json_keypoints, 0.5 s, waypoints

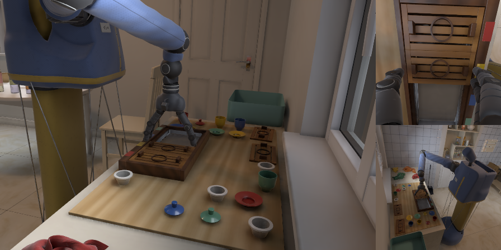R 523 -321 90, 1 1 -100, -99 11 0, 152, tips 0 -92 176, 15 91 178, -15 91 178. Base. Camera 761 -1348 475, -16 94 -30, 98 18 4
{"arm": {"points": [522.3, -322.3, 210.0, 608.7, -329.9, 90.5, 437.3, -311.6, 89.6], "thumb": [0.0, -92.4, 176.4], "index": [15.2, 90.6, 178.0], "middle": [-15.2, 90.6, 178.2]}, "base": [0.0, 0.0, 0.000]}

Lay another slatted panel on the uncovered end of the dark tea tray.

{"arm": {"points": [654.6, -270.1, 229.9, 722.1, -323.5, 109.9, 588.4, -214.9, 109.9], "thumb": [0.0, -92.3, 176.5], "index": [15.2, 90.5, 178.1], "middle": [-15.2, 90.5, 178.3]}}
